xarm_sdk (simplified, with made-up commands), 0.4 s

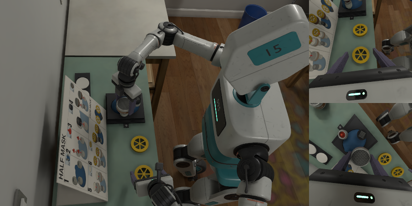R 489 -109 955, 0 0 -100, -70 71 0, 73. L 382 166 896, 16 -61 -78, -97 -26 0, 98. Camera 480 571 1975, -10 -57 -82, -99 -1 13
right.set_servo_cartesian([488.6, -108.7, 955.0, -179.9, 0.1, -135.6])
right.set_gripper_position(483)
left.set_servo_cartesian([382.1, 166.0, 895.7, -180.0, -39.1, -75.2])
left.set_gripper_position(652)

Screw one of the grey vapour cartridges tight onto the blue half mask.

right.set_servo_cartesian([488.3, -109.2, 943.1, -180.0, 0.1, -139.1])
right.set_gripper_position(419)
left.set_servo_cartesian([381.8, 166.1, 895.9, -179.9, -39.1, -75.2])
